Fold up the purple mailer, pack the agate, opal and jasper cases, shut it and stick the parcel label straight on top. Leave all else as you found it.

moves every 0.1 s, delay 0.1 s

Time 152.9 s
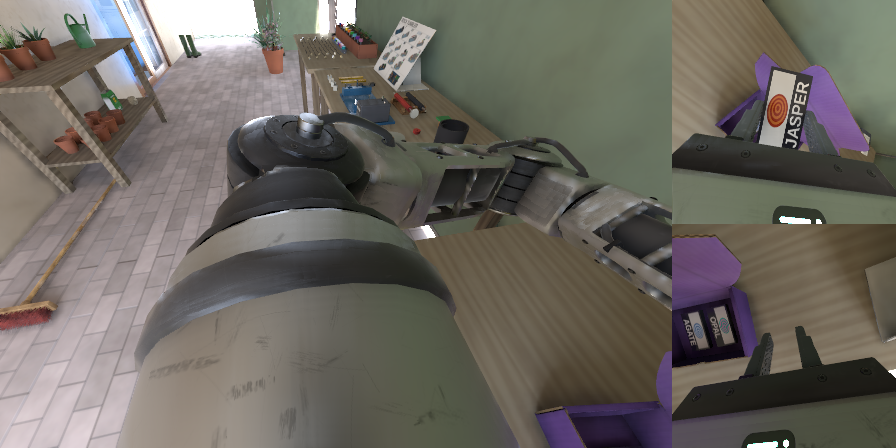C547 R604596176534594502507500400032e545566118 L608570251569571513554460426056e558547314 E580547

hold
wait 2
E490501
E468502
E438504
E406506
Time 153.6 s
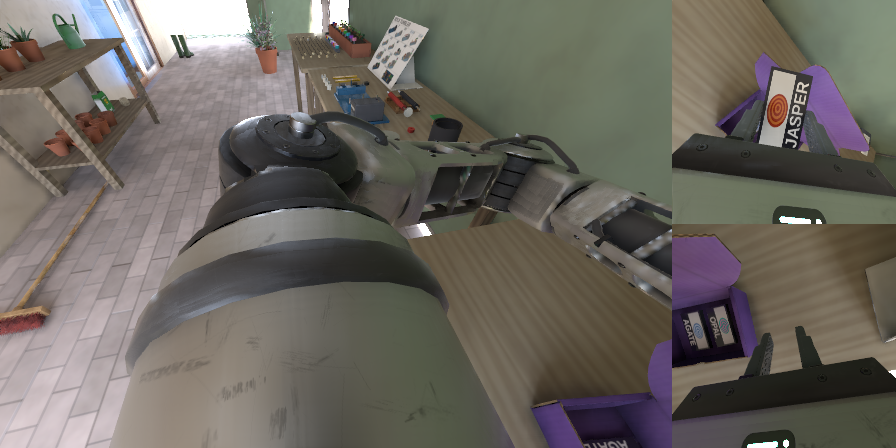C548 R607596183534594505514500401032e553566122 L606569259568571518559460430056e552547318 E575547

E379507
E358509
E345510
E340510
E345509
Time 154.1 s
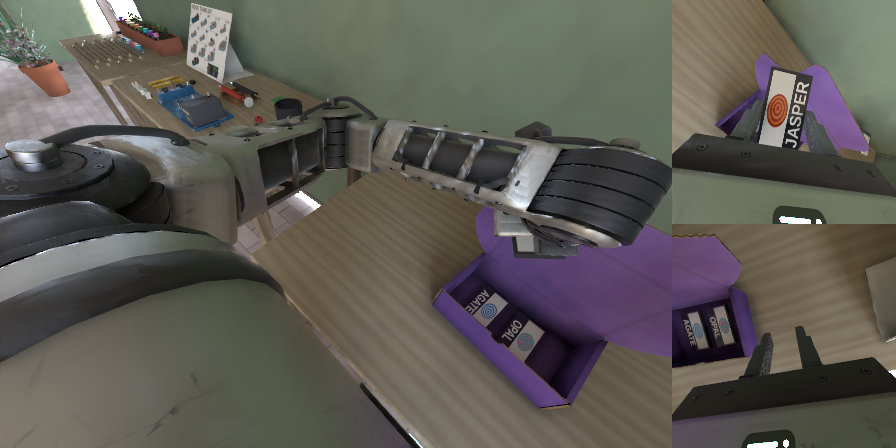C550 R611595263523594525574500433032e609565181 L561569320541571557590460485056e482546331 E535550

E359509
E380507
E409506
E443504
hold
